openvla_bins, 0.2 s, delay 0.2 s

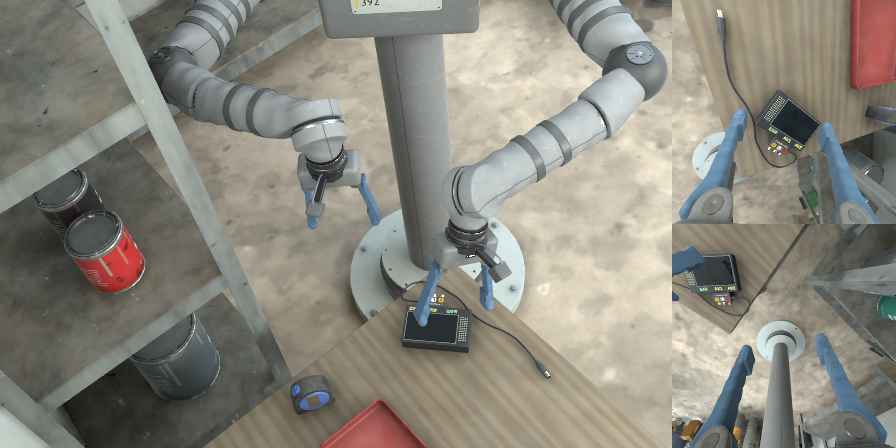R 13 -14 1376, 17 54 82, -98 6 17, 97. L 207 148 1353, -3 79 61, -95 17 -27, 112. Camera 1248, -17 -61 -78

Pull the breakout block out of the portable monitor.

144 137 130 133 130 129 177 133 128 126 142 106 118 224
